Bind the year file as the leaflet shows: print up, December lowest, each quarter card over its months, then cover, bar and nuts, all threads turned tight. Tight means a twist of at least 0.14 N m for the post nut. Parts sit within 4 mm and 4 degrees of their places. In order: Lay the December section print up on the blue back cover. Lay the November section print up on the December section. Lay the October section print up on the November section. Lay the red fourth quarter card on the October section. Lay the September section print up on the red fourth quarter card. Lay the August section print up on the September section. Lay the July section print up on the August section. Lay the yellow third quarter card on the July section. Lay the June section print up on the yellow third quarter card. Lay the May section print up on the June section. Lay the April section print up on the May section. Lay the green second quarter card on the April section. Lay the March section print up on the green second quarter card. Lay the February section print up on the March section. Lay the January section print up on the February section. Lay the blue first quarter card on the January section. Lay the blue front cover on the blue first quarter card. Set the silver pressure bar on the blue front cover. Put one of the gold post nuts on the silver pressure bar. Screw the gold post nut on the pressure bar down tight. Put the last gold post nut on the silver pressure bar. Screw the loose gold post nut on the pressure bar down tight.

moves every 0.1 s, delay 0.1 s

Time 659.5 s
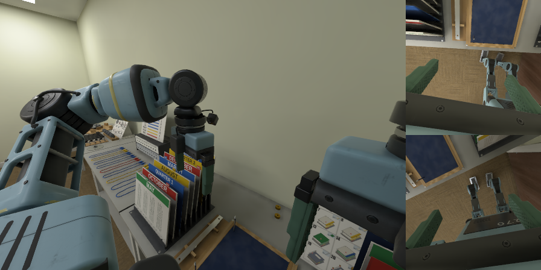C517 R533544260498600499558501419110e587523215 L493556324499600500561501421110e417516329 E553518

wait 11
R500501500 L500501500
Re501499499 Le500497500
Re502496498 L500501500e499493500
R501501500e502494496 Le499489501
Re502493496 L500502500e499486501
R500502501e501491495 L501502500e499483500
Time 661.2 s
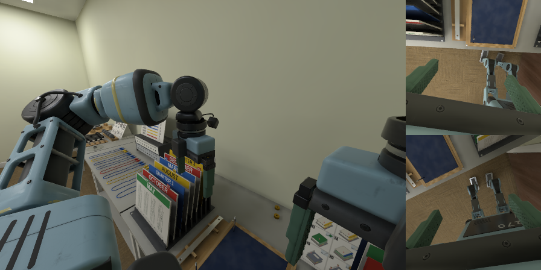C518 R535549262498600500559501419110e589525215 L494561326499600500561501421110e418517330 E553518

Re501490493 Le499481499
Re500489492 Le499479498
Re499488491 L500500500e499477497
R500500500e497488490 L500500499e500477496
Re496489490 Le500479496
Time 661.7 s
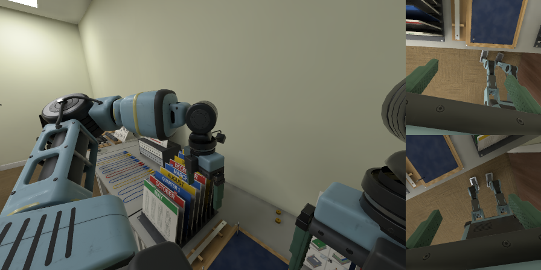C518 R541562267498600499559501419110e595531216 L501574331499600501561501421110e424518334 E553518

R500500500e496490491 L500499500e500482496
R500500500e497492493 Le500486496
R500499500e497495495 L500499500e500491497
Le499496499
hold
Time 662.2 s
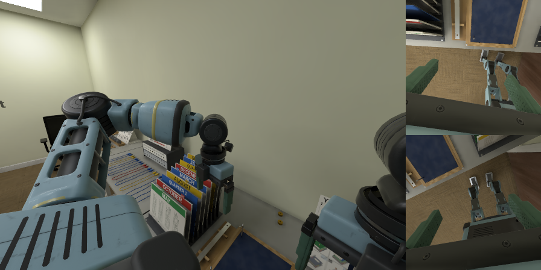C518 R547569272498600499559501419110e600535218 L507581335499600500561501421110e430518337 E553518

hold
hold
hold
R492500499499502506487e501498497 L511498490499501492485
R485501499499504513473e503499495 L523497480498501484470
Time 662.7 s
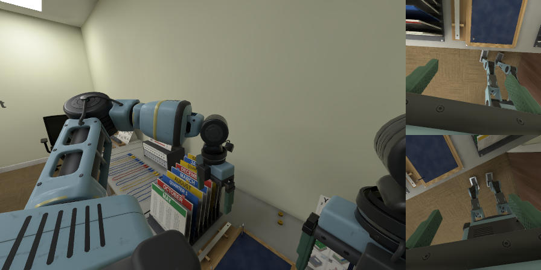C518 R547569272497600499558501419110e600535217 L508581335500600500561500421110e430519337 E553518

R479501498498505519500e507510495 L529491473497499476500
R476501497497505525478e511524496 L530485472495497469472
R476498496497502528500 L522476483493493466500
R479496495498499528487 L511470496491490467485
R484495495499497526500 L501472507491490472500
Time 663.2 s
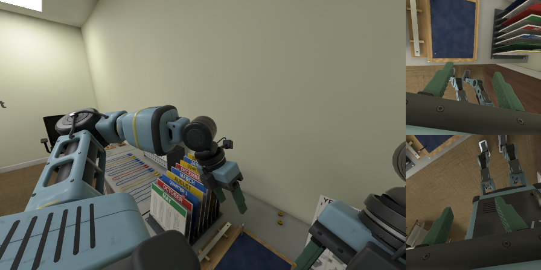C518 R535569270456590495548520415063e605547215 L521573324550587495557463426058e416541339 E553518

R488495495501495525486 L495478513491492477484
R491495495503494525500 L491485515489496481500e500590495
R492494495506493526487 L488493513485501483484e503582486
R494493495510492526500 L491504501483512487500e506564485
R495494495512492525500 L497514486483526491500
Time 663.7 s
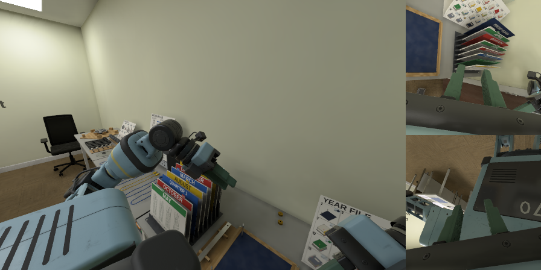C518 R529566267420559493541547422031e608569210 L517565330579558482540428443021e415586335 E553518

R497495496514494522500 L502517476487533495500
R500494498515496520500 L504514473493533497500
R502496498514497518500 L503512472497531499500e513483515
R500498497501500500500 L500495503501493500500e497502497
R501499498 Le490511489
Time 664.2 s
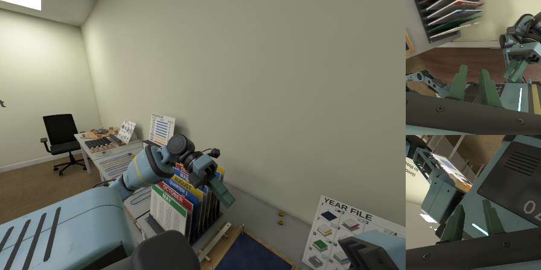C518 R528564266408539494533567433031e607580207 L518572318560547435504417445021e420587336 E553518

hold
R502500498500500500500
R502500498
R501500498e498503502 L501500498
Re495509504
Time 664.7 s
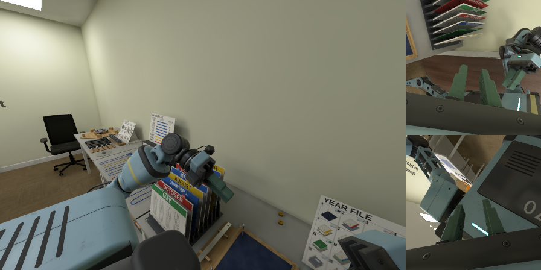C518 R528564266408538494532568434031e606581207 L518570322571547447514418445021e418589335 E553518

Re493513506
Re492512506
hold
hold
hold
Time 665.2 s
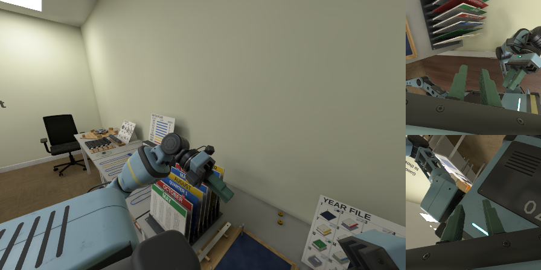C518 R528564266408538494532568434031e604585210 L518570322570547447514418445021e418589335 E553518

hold
B500501499
B500505495
B501511487
B503519479
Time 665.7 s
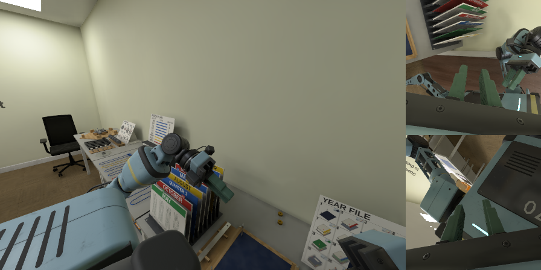C517 R528564266408538494532568434031e603586210 L517570323570548447514418445021e418589337 E553518

B504525472
B504530467
B504532464
B504532464
B504529466
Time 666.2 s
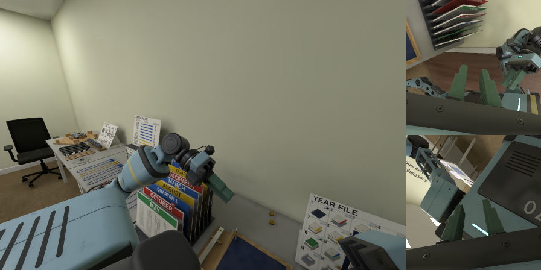C518 R528564266408538494532568434031e603585210 L518570322570547447514418445021e419589338 E553518

B504526470
B503521476
B501514484
B500506493
hold
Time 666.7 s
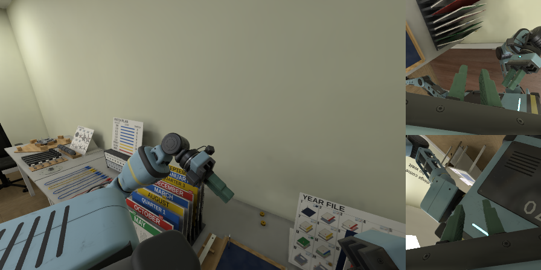C518 R528564266408538494532567434031e604585209 L518570322570547447514418445021e418589334 E553518

hold
hold
hold
hold
hold
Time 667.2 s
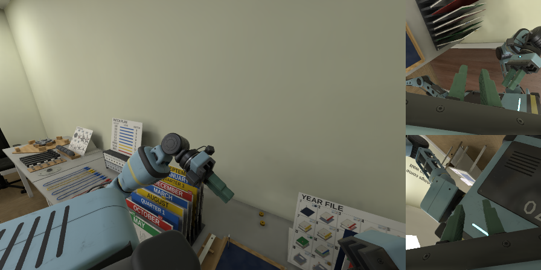C518 R528564266408538494532568434031e604585210 L517570322570547447514418445021e418589335 E553518

hold
hold
hold
R501502500504499502500 L501503495499506500500
R502505501508498504500 L501505490499512500500
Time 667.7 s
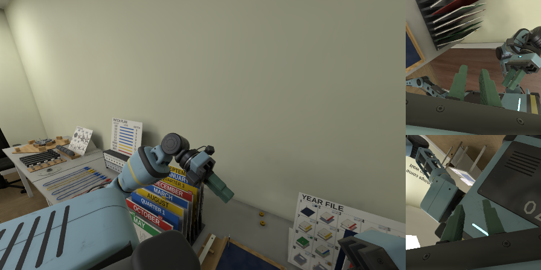C518 R528564266407538494532569436031e604586209 L518570322569547445512417445021e419589336 E553518

R503510502513498505500 L502506488499514500500
R504513502518499506500 L502506488499515500500
R504514503518500505500 L500508483500521500500
R503514503516501503500 L499508480501527500500e535507513
R502514504517503502500 L497509480502531501500e550517513
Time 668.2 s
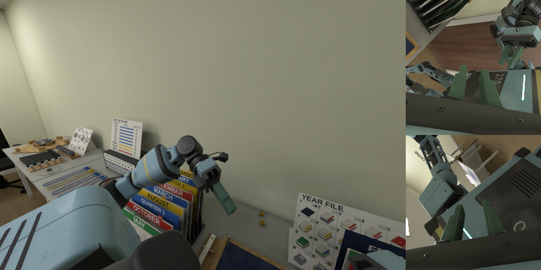C518 R530570267405530503526588459031e601598205 L518574314544547423492417445021e428588341 E553518

R503517504518504501500 L495510482504534502500e557516511
R503519504519504499500 L493509486506534503500
R502518504520504497500 L492506491507531504500e546497509
R501519505520505496500 L492505496507526505500e533487509
R501519505519506495500 L493503501506522504500e523481509
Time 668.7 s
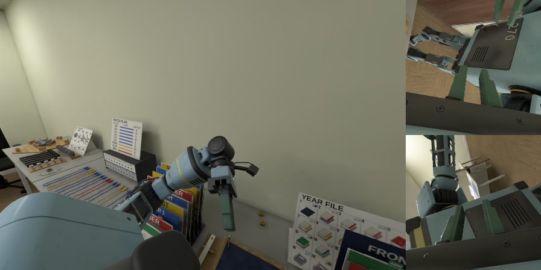C518 R530580270406527521526596491031e597609196 L514578307493555417467420450021e453590347 E553518

R501518504519506494500 L494501503506519504500e515474509
R501518504518505494500 L495502504506516504500e508465511
R501517504518505493500 L495500505506514504500e502456511
R502518505516506492500 L496501506506512504500e502454509
R503516504516506492500 L496499507507511504500e503453506
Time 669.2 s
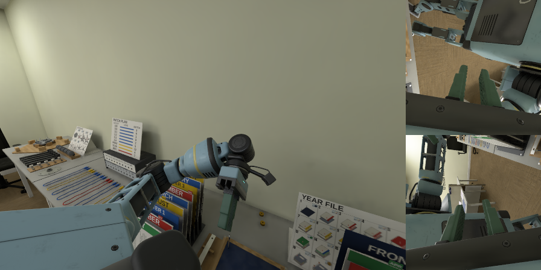C518 R531590272413528540538590521031e593617187 L511579310465561429458422454021e459570352 E553518

R503517504515506492500 L497499508507510505500e505454504
R504518505515507491500 L497498509507510505500e506453501
R505520506514508491500 L497499510508509505500e508452497
R506520506514509491500 L497497512510509504500e509450493
R507522506512509492500 L497497514511509505500e511450490
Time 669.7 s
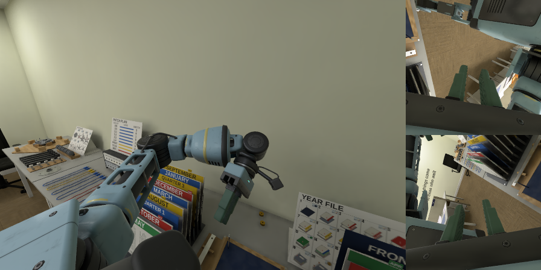C518 R534600275424527559556574537031e588623176 L510578315448566446456425451021e462544351 E553518

R509523507509510494500 L497497517513509505500e512453488
R511523508505510496500 L498499523518507504500e510460487
R510521508503510497500 L499502528524505501500e505471489
R510521509501510499500 L504513533528500491500e492483494
R510523508499510501500 L510528536529495481500e481497500
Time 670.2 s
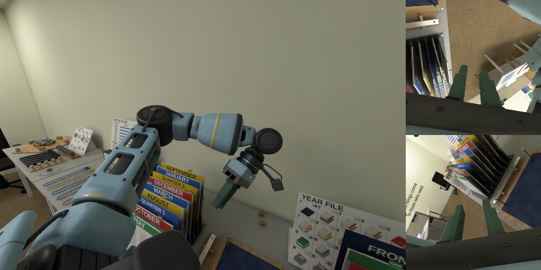C518 R539612280438525575567566533031e581628168 L509579328444580478452447431021e465526346 E553518

R510522507497510502500 L520534531524492471500e469507504
R510522507496509503500 L528535523517492464500e462516506
R509519505496508503500 L530528513510493465500e467519505
R506515503497506503500 L526518504504495472500e472518504
R504507502 L517507500502498483500
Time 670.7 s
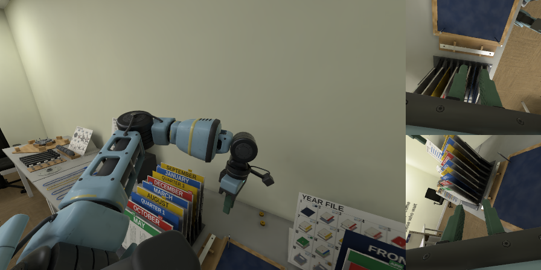C518 R544622282449527582568571519031e575632164 L522595339495600501449498414021e449532348 E553518

L507503499500499493500
hold
hold
E499501
E486516
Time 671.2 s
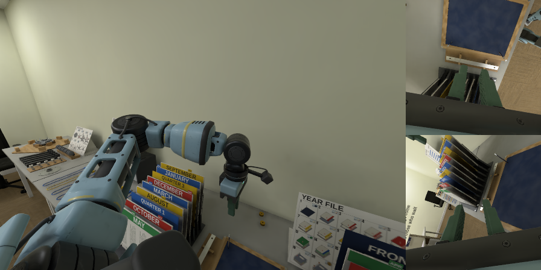C518 R544623283449527582568571518031e575632164 L523596339501600501450501414021e447534348 E553518

E463544
E438574
E423592
E426588
E447564
